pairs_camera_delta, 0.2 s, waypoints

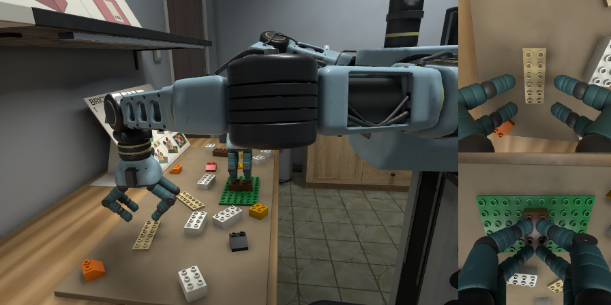R 32 62 750, 4 95 32, -14 32 -94, 2, tips 19 -9 130, 19 9 130, -19 9 131, -19 -9 131. L -169 133 575, 4 95 32, 100 -3 -3, 38, tips 19 27 111, 19 -27 112, -19 -27 112, -19 27 112. Base. Camera 1157, -4 -95 -32

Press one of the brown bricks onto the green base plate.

R: position x=+0 y=+8 z=+3 rotation rx=+0.0 ry=+0.0 rz=-0.1 grip=+5 thumb thumb_x=+0 thumb_y=-3 thumb_z=+1 index index_x=+0 index_y=+1 index_z=+1 middle middle_x=+0 middle_y=+3 middle_z=+0 ring ring_x=+0 ring_y=-3 ring_z=+0 | L: position x=+0 y=+0 z=+0 grip=-1 thumb thumb_x=+0 thumb_y=+0 thumb_z=+0 index index_x=+0 index_y=+0 index_z=+0 middle middle_x=+0 middle_y=+0 middle_z=+0 ring ring_x=+0 ring_y=+0 ring_z=-1 | base forward=+1 left=-1 turn_left=+0.0
